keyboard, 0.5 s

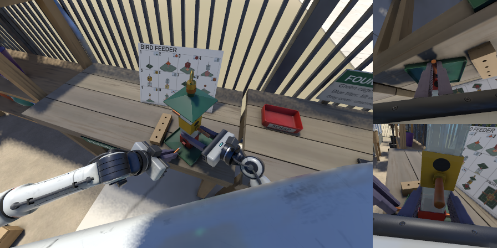R 12 444 294, -71 24 66, 68 0 74, 52. L -56 505 216, 43 77 46, -73 0 68, 11. Base. Head -12 54. Camera 541, 0 81 59, 100 0 0

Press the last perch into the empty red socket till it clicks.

R> x7 L> d3 w2 x11
